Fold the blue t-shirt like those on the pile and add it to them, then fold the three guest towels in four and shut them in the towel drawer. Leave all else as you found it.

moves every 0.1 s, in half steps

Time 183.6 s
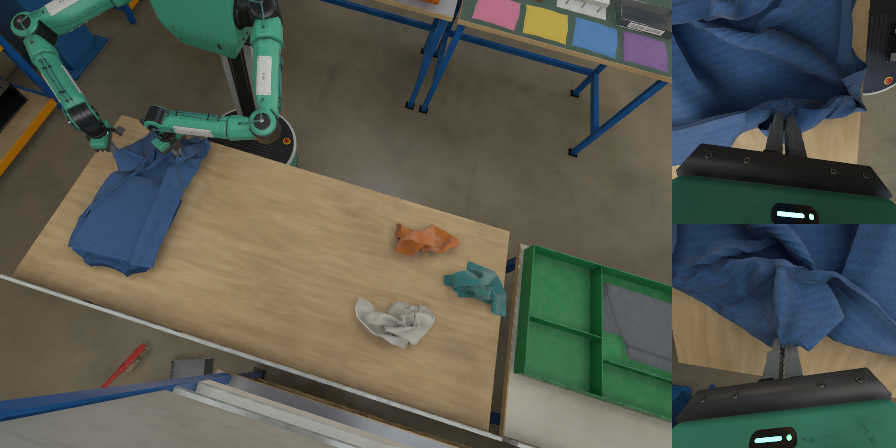C568 R301808435500600500515500401004e248737510 L363808436500600500561500579004e456748435

R503486504500494500500e499490497 L504488502500508500500
Re502500496
L502498501
hold
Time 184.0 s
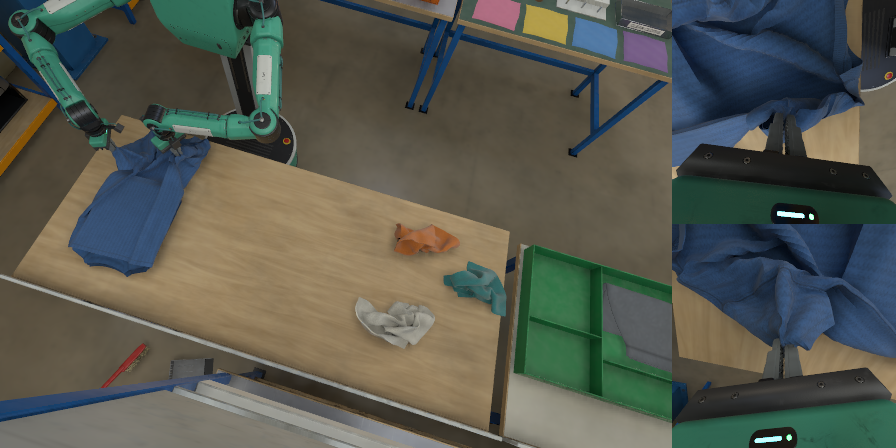C568 R301806436500600500518500402004e247736510 L363807436500600500564500577004e456747434

hold
hold
R501496503500498500500 L504496502
R498490508499494497500 L508490502501506503500
R497484514497488496500 L515482501500514504500
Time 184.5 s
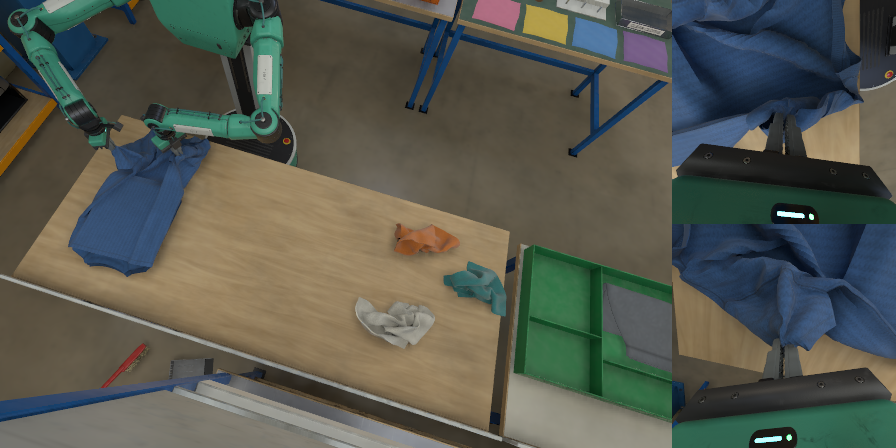C568 R300806436501600500520500402004e247736510 L364806436499600500565500576004e457747434

R492478523496480495500 L524476502501520507500
R489474528497474494500 L530472503500526509500
R486474531496472491500 L536472501500530509500e549482502
R485476533494470490500 L538474500501530510500e553480503
